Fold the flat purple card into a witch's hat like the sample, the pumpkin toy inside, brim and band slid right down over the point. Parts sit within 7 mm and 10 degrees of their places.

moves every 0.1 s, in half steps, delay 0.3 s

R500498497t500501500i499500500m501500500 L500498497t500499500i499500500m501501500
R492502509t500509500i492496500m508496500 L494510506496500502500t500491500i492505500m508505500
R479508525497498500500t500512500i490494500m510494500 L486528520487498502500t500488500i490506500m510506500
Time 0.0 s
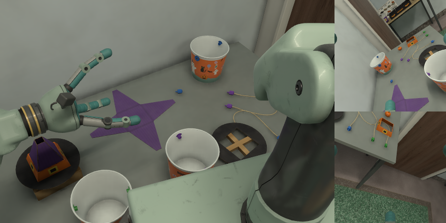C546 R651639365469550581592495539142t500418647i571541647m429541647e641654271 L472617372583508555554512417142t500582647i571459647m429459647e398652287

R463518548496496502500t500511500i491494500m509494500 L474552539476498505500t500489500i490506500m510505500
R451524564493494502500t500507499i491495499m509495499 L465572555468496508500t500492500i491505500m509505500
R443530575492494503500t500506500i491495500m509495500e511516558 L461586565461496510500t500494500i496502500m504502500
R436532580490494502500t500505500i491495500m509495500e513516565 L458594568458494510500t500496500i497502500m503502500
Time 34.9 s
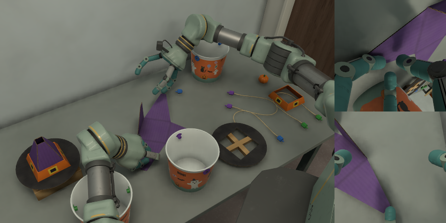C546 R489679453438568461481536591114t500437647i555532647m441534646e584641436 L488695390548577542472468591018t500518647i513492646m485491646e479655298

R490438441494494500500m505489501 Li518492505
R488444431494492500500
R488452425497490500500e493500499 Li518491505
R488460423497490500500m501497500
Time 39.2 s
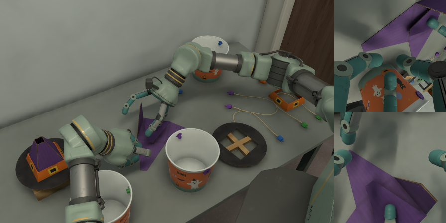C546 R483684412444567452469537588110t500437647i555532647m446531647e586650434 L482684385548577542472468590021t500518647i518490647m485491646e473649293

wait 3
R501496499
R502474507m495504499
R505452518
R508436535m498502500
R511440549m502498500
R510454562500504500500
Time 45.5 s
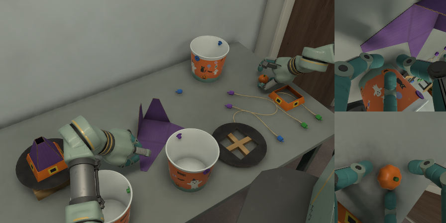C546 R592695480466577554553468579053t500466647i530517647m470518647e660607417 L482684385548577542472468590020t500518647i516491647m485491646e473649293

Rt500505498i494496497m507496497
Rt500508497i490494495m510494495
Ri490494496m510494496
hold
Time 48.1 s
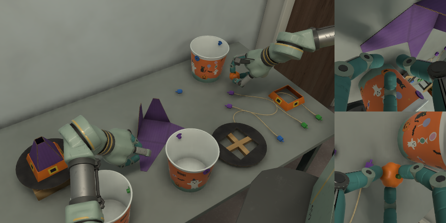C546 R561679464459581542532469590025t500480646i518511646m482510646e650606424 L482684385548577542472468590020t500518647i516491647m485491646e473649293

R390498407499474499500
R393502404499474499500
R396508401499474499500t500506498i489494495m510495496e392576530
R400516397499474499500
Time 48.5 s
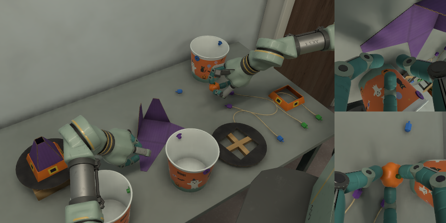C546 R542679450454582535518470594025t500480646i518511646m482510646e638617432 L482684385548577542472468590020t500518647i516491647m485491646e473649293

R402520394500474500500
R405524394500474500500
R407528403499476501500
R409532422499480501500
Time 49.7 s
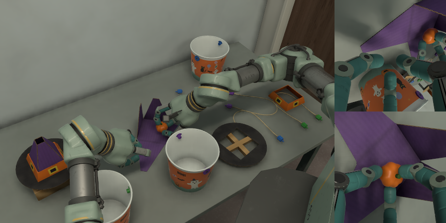C546 R499691416447583518487471595025t500479646i518510646m482510646e593645436 L482684385548577542472468590020t500518647i516491647m485491646e473649293

hold
R493498502
R485500505
R473504508
R468506508
R472508506
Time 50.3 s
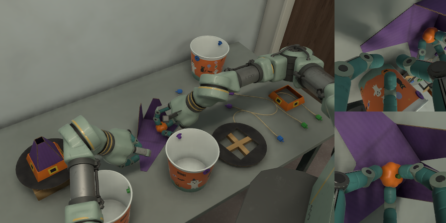C546 R499691416447583518487471595025t500479646i518510646m482510646e593645436 L482684385548577542472468590020t500518647i516491647m485491646e473649293

R480508503500500500500
R490508502
R497506500
R499504499
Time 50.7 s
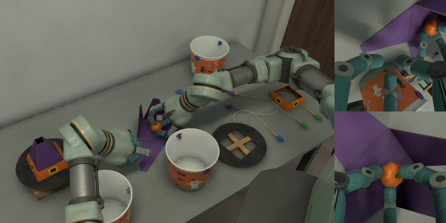C546 R494693418447583518487472595025t500479646i518510646m482510646e590646435 L482684385548577542472468590020t500518647i516491647m485491646e473649293

R500500497
hold
hold
Rt500505498i491496496m508497497
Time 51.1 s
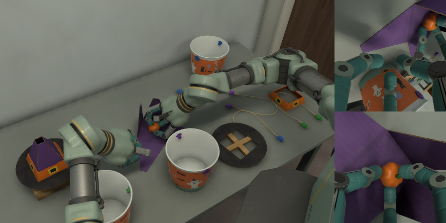C546 R493694418447583518487472595025t500479646i518510646m482510646e589647435 L482684385548577542472468590020t500518647i516491647m485491646e473649293

Rt500502499i497499499m503499499
Rt500499500i501500500m499500500
Rt500498500i502501500m498501500
Rt500497500i503502500m497502500
Rt500496500i503502500m497502500
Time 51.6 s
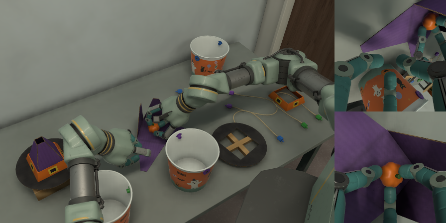C546 R493694418447583518487472595026t500479646i519511646m482510646e589647435 L482684385548577542472468590020t500518647i516491647m485491646e473649293

Rt500494500i505503500m495503500
Rt500495500m495503500
Ri503502500
Rt500498500
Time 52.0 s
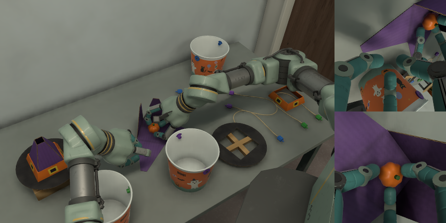C546 R493694418447583518487472595033t500475646i522512646m479512646e589647435 L482684385548577542472468590020t500518647i516491647m485491646e473649293

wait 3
R507492496
R513486493
R520476491
R527470489
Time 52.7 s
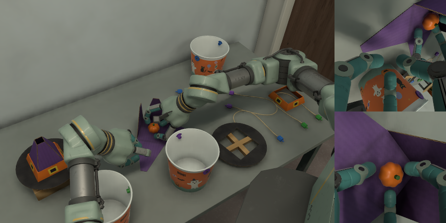C546 R493694418447583518487472595044t500470646i526515646m474515646e589647435 L482684385548577542472468590020t500518647i516491647m485491646e473649293

R538466486
R549464483
R555466480
R553470482
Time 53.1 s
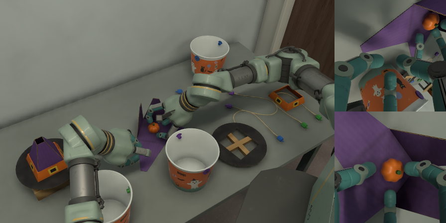C546 R495692417447583518487472595044t500470646i526515646m474515646e591646436 L482684385548577542472468590020t500518647i516491647m485491646e473649293

R539480485
hold
hold
hold
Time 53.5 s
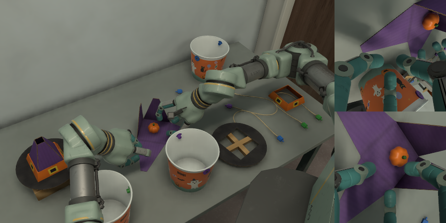C546 R503687415447583518487472595044t500470646i526515646m474515646e597642437 L482684385548577542472468590020t500518647i516491647m485491646e473649293

hold
hold
R515494514492510506500t500495500i504503500m496503500 L506500514499486501500
R529492533482522513500t500487500i511507500m489507500 L509504534499470501500
R551490559471536522500t500480500i518510500m482511500 L514508560499450501500e529534525
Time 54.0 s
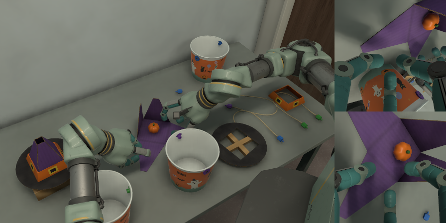C546 R506686414447583518487472595044t500470646i526515646m474515646e598641437 L482684385548577542472468590020t500518647i516491647m485491646e473649293

R564488572463546528500t500476500i522513500m478513500 L519512576501438501500e538544530
R581480560458550529500t500480500i519511500m481511500 L518518580501434501500e546548536
R587472536454552531500 L516522573503438500500
R572468494451550531500 L510530551504456498500
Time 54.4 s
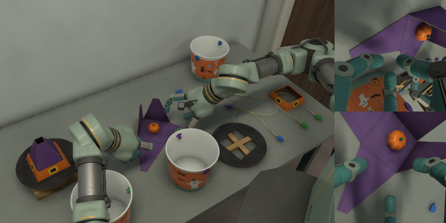C546 R511685420443581516502482598076t500453647i539523647m461523647e606640437 L483685392540577549457469585020t500518647i516491647m485491646e475651294

R548472458450548530500t500498500 L505532524
R518482429451544528500 L502526507501490499500
R496494419454540525500
R491510437467528518500
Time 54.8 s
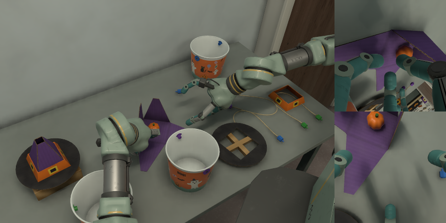C546 R523681425434574514531510595109t500437647i554531647m446532647e628629435 L485689403523577560433468567020t500518647i516491647m485491646e482658300

R492522462482516510500
R498524484e498540496
Re497532494
hold
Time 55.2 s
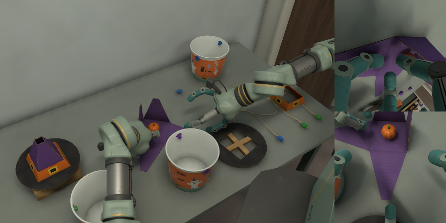C546 R523681414427568511546536581110t500437647i555532647m446532647e630629434 L484692404522576561431468565020t500518647i516491647m485491646e484661300

hold
R501498499
hold
hold
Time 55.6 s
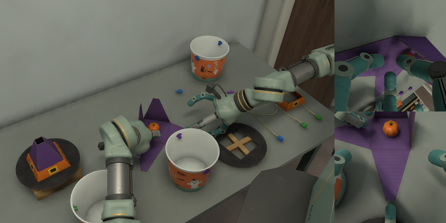C546 R523684413427567512547537580110t500437647i555532647m446532647e630634434 L484692404522577561431468565020t500518647i516491647m485491646e484661300

R498504496e500526494 L500504497
R497510497e505548489 L500510497
R499514499e505552486 L500522497
R500514500e504544487 L500526497
R494506500 L503520497
R489502497
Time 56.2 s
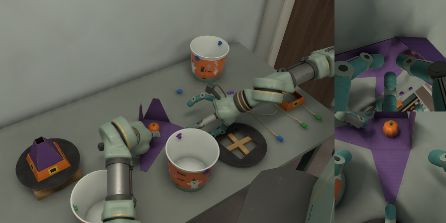C546 R523684413427567512547537580110t500437647i555532647m446532647e630636433 L484693404521577561431468565020t500518647i516491647m485491646e484661300

R483500500 L503512500500500500500i504498502
R482500502 L503510500
Rm499500500 Li507496503
L503508500i508495504
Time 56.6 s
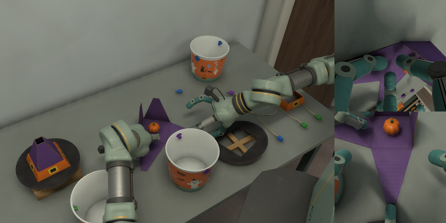C546 R522686413427567512547537580110t500437647i555532647m446532647e630642432 L484695404521577561431468565016t500518647i511494644m485491646e484662300

R494500500 Li509494504
Li509494504
Rm501499501 Li510493504
Rm502499501 Li511493504
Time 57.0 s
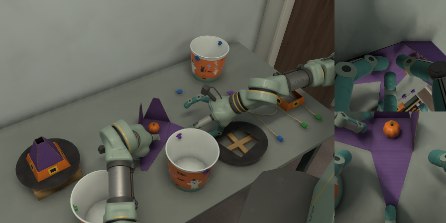C546 R520686414427568512547537580111t500437647i555532647m444532646e628645432 L484696404521577560431468565016t500518647i511494645m485491646e484662300

Li511493504
Li512492504
R496496499m503499501 Li512492505
R497488500
R496478499 Li512492504
R496468499m504498501 Li513492504
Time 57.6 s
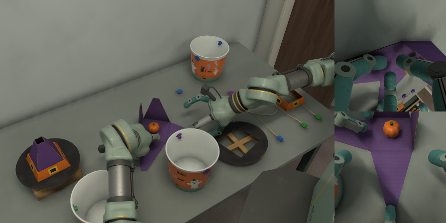C546 R520686414428568512548537580111t500437647i555532647m444532646e628645432 L484695404521577560431468565017t500518647i513493646m485491646e484662300

R493458499
R490450499m505497501 Li513491504
R483444500m506497501 Li514491504
R476438502m506496501
